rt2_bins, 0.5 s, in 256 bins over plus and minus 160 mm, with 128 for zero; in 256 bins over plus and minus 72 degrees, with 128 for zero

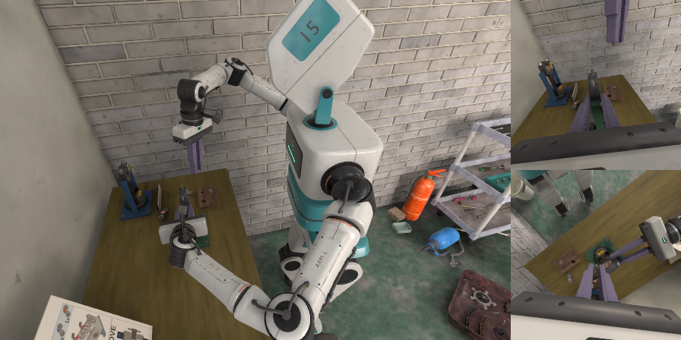R 458 -42 1132, 9 5 -99, 58 81 10, 13. L 510 26 1014, 13 -93 -35, -99 -14 0, 23. Base. Camera 329 669 1648, -8 -79 -61, -99 11 -2

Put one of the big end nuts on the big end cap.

0 158 165 115 124 134 164 255 128 128 128 128 128 128 255 128 128 128
